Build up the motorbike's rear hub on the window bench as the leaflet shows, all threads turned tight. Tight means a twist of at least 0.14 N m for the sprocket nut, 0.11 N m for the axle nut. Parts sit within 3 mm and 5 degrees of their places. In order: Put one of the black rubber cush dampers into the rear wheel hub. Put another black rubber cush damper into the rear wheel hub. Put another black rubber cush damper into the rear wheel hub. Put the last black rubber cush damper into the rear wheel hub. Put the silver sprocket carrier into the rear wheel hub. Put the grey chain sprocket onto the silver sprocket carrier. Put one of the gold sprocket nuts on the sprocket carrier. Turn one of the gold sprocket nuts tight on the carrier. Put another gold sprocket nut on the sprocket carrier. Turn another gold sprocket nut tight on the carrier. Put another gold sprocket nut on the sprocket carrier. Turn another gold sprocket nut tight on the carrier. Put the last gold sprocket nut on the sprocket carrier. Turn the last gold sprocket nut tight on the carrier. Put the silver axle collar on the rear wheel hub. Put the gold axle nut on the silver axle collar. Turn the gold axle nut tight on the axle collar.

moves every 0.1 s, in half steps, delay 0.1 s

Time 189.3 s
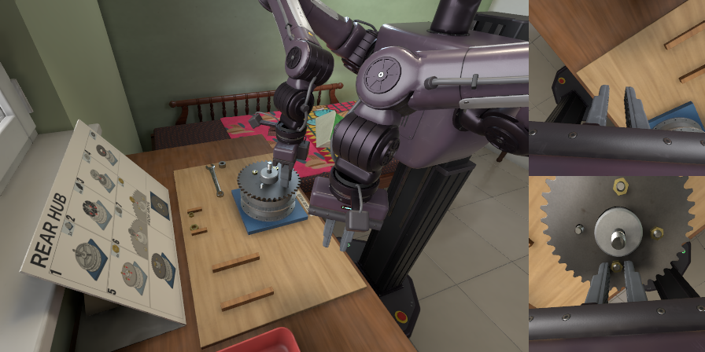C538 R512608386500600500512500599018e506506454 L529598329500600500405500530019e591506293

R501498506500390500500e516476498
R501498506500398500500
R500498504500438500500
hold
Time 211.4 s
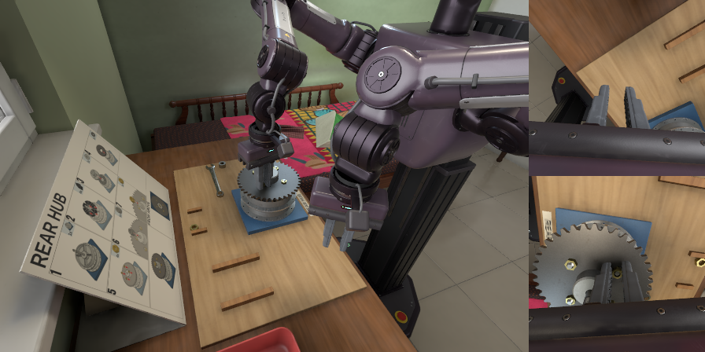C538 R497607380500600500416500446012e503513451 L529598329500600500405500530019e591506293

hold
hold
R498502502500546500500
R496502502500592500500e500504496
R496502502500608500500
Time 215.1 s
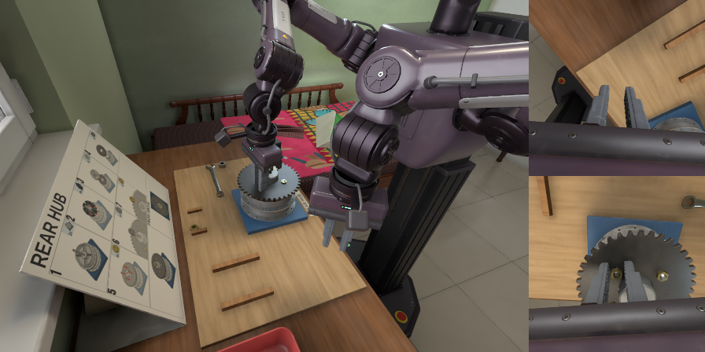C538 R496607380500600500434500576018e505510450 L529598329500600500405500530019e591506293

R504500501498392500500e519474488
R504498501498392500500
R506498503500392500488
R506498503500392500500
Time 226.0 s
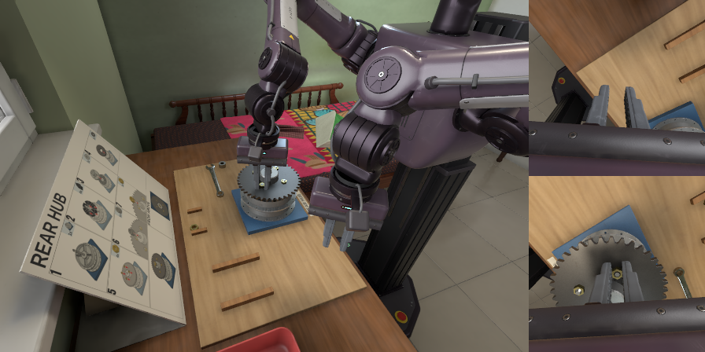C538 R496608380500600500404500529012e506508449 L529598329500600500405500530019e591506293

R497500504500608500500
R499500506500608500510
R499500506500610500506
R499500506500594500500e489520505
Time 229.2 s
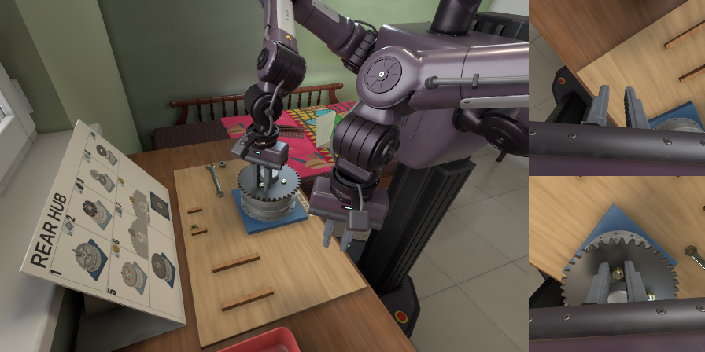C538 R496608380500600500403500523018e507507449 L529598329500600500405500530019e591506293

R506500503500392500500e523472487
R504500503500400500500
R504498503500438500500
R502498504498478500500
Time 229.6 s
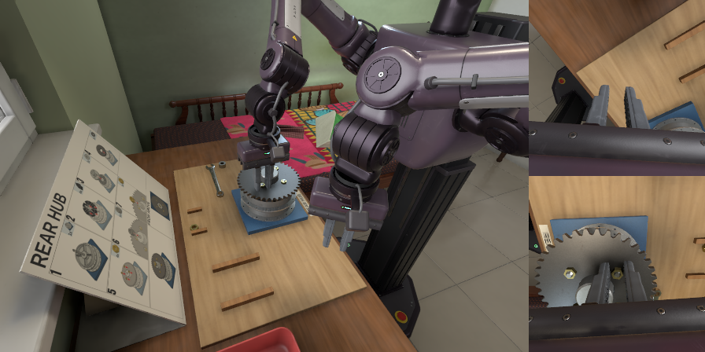C538 R497608380500600501414500449013e511501446 L529598329500600500405500530019e591506293

hold
hold
R500498502500502500500
hold
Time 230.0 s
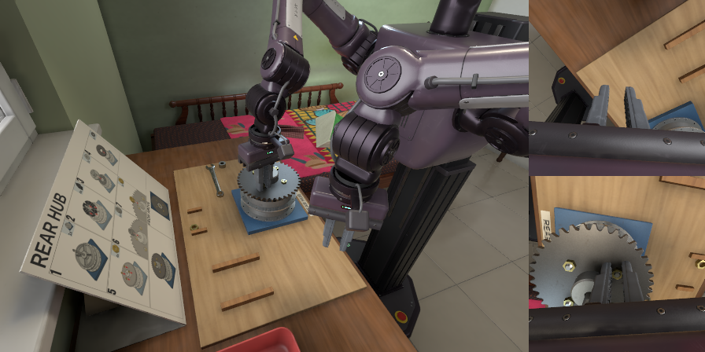C538 R497608380500600500416500445012e511501447 L529598329500600500405500530019e591506293

hold
R500498502500546500500
R498498500500594500500
R496498502500608500500
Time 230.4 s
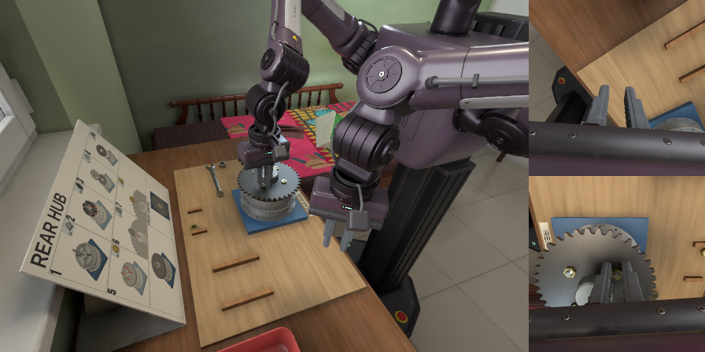C538 R497608380500600500402500478012e509504448 L529598329500600500405500530019e591506293

R496498502500608500500
R497498504500608500500e483524506
R499498504500608500500
R499498504500610500500
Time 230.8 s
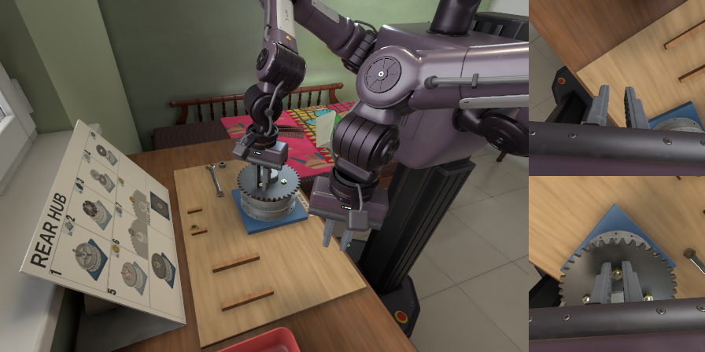C538 R496608380500600500418500557012e505510450 L529598329500600500405500530019e591506293

R499498506500610500510
R499498506500608500506e487524508
R501498506500592500500
R502498504500516500500
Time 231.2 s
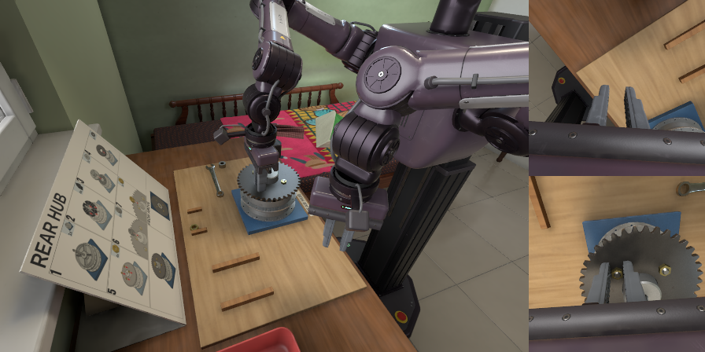C538 R495608381500600500483500599022e502515452 L529598329500600500405500530019e591506293

R504500500500434500500
R504498498500396500500e514474486
R504498500500390500500
R504498500498392500500
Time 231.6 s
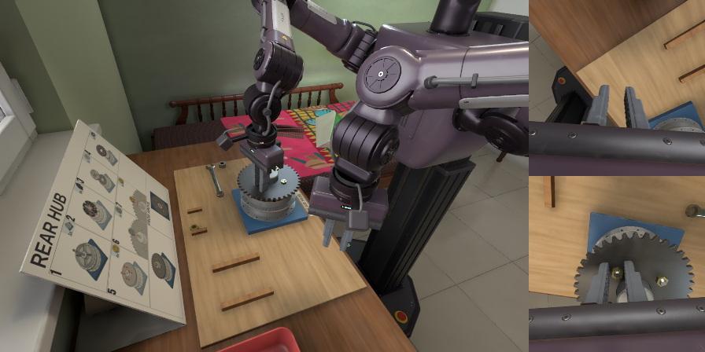C538 R495608380500600500427500568018e504511450 L529598329500600500405500530019e591506293

R506500501498392500500
R506498501500392500500e520472485
R506498501500390500488
R506498503500390500500
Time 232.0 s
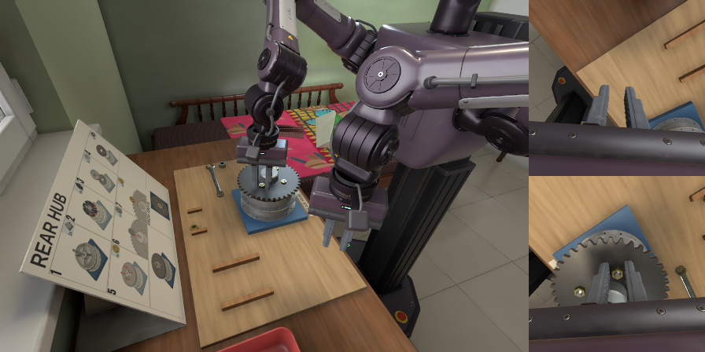C538 R497608380500600500400500491018e508505448 L529598329500600500405500530019e591506293

R504498503500406500500
R500500504500484500500
R498500502498568500500
R496500502498604500500
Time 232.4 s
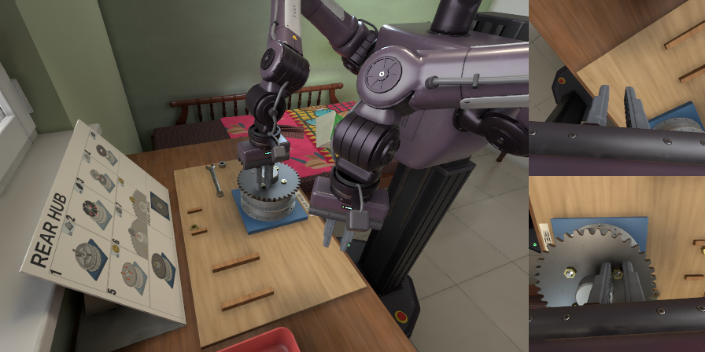C538 R497608380500600500403500477014e509504448 L529598329500600500405500530019e591506293

R496500502500610500500e482526504
R497500504500610500500
R499500504500610500500
R499500506500610500500
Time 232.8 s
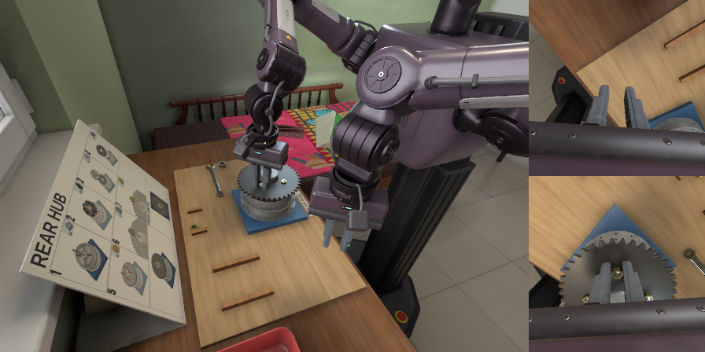C538 R496608380500600500418500558014e505510450 L529598329500600500405500530019e591506293

R499500506500608500510
R499500506500608500504e489522505
R501500506500594500500
R502500504500516500500
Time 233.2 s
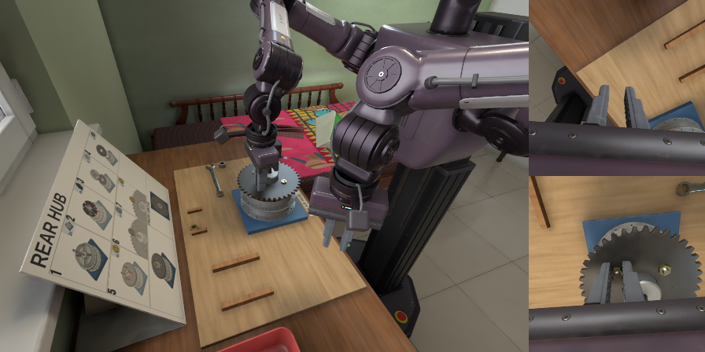C538 R495608381500600500484500599024e502515452 L529598329500600500405500530019e591506293

R504498500500432500500
R504498498500396500500
R504498498500390500500e515474488
R504498500498392500500
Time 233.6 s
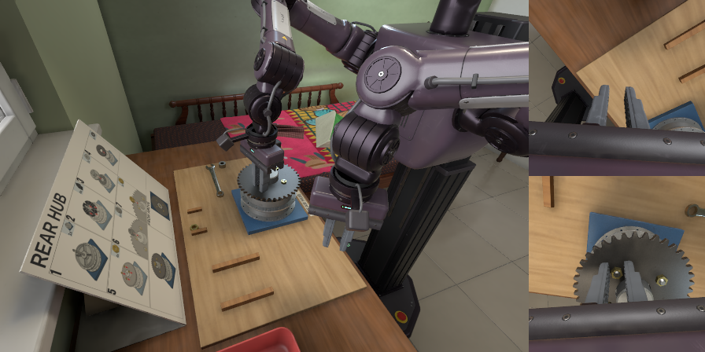C538 R495608380500600500427500568018e504511450 L529598329500600500405500530019e591506293

R506498501500392500500
R506498501500392500500e518474486
R506498501500392500489
R506500503500390500500
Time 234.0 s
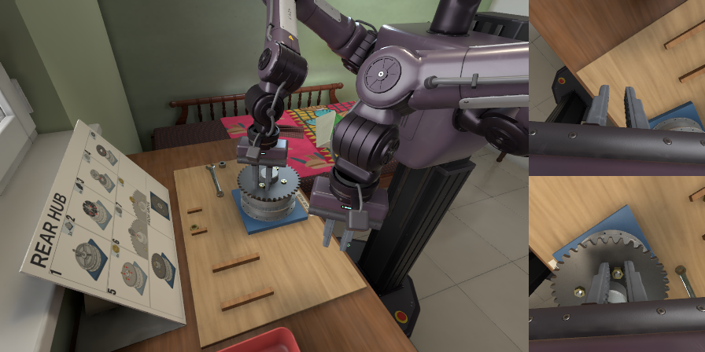C538 R497608380500600500400500492018e508505448 L529598329500600500405500530019e591506293

R504500503500398500500
R502498504500438500500
hold
hold
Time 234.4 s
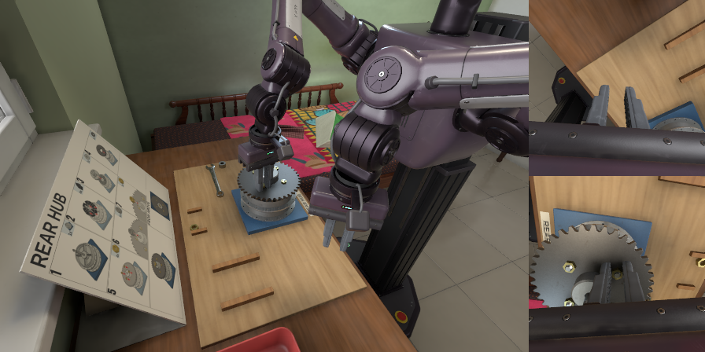C538 R497608380500600500416500446013e511502447 L529598329500600500405500530019e591506293

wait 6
R500500504
hold
hold
R499500504500546500500
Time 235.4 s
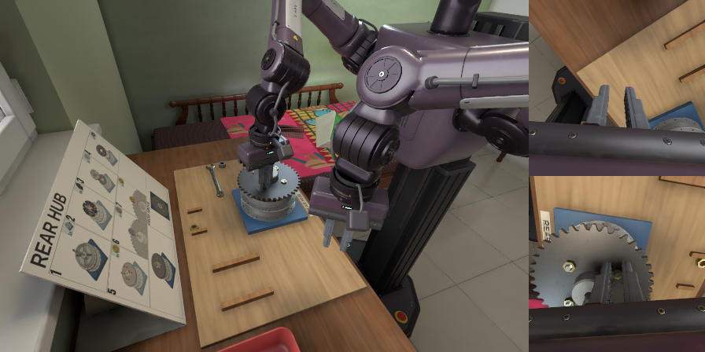C538 R497608380500600500416500446012e510502447 L529598329500600500405500530019e591506293

R498500502498592500500e483522506
R496500502498608500500
R497500504500610500500
R497500504500610500500
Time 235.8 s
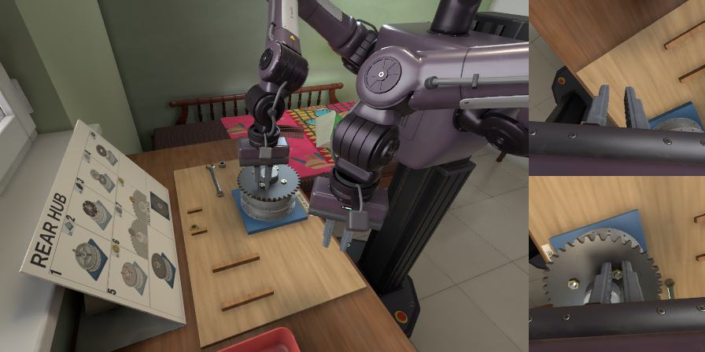C538 R496608380500600500400500509012e506507449 L529598329500600500405500530019e591506293

R497500506500610500500
R497500506500610500500e486524504
R499500508500608500510
R499500508500608500506
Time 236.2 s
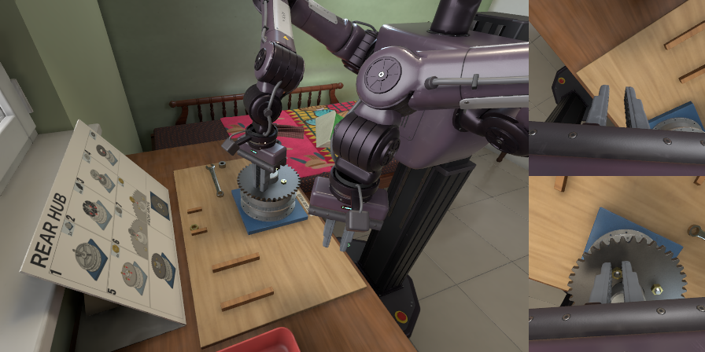C538 R495608381500600500440500580012e503513451 L529598329500600500405500530019e591506293

R501500508500594500500
R500500504500516500500
R502500502500432500500e510482487
R504498498500398500500
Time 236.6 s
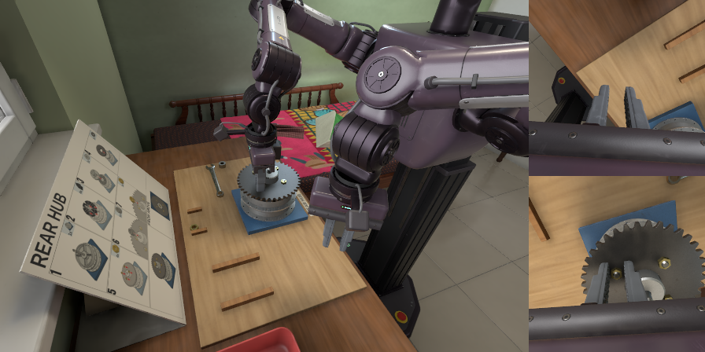C538 R495608381500600500471500596018e502514452 L529598329500600500405500530019e591506293

R506498497500390500500
R506498499500390500500
R506498499498390500500
R506498501498392500500e519472488
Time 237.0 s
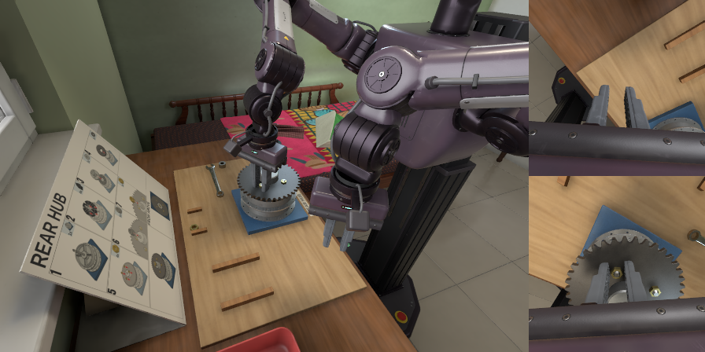C538 R496608380500600500409500542018e505509449 L529598329500600500405500530019e591506293

R504498503500392500488
R506498503500392500500
R506498503500406500500
R502498502500484500500
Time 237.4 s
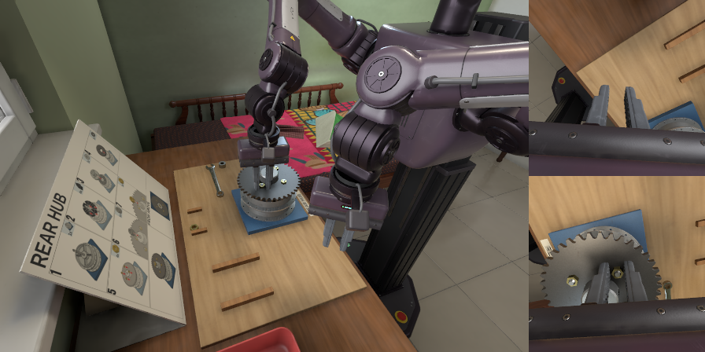C538 R497608380500600500407500463014e510503447 L529598329500600500405500530019e591506293

R498498500498566500500
R496498500498602500500
R496498502500610500500e483526506
R496498502500610500500
